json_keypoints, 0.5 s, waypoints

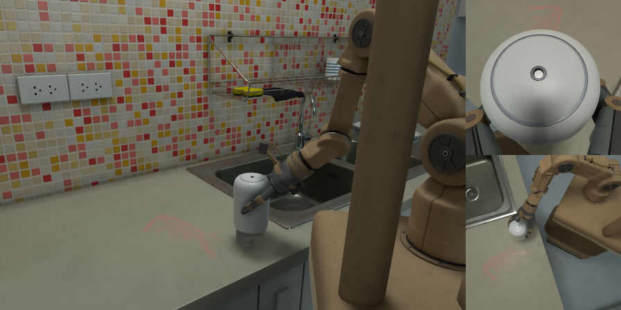R 294 305 106, 10 72 -69, 99 -13 1, 74, tips 0 -46 122, 10 42 123, -10 44 123. Camera -428 248 452, 94 13 -32, 14 -99 2
{"arm": {"points": [282.5, 218.3, 188.5, 247.7, 310.8, 105.7, 341.2, 298.6, 106.5], "thumb": [0.0, -45.9, 122.3], "index": [9.7, 42.1, 123.3], "middle": [-9.7, 43.6, 123.0]}}

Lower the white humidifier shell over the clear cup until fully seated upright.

{"arm": {"points": [283.0, 218.1, 146.1, 255.7, 309.6, 63.3, 334.3, 299.3, 64.0], "thumb": [0.0, -26.4, 121.4], "index": [9.7, 26.3, 122.4], "middle": [-9.7, 28.6, 122.8]}}
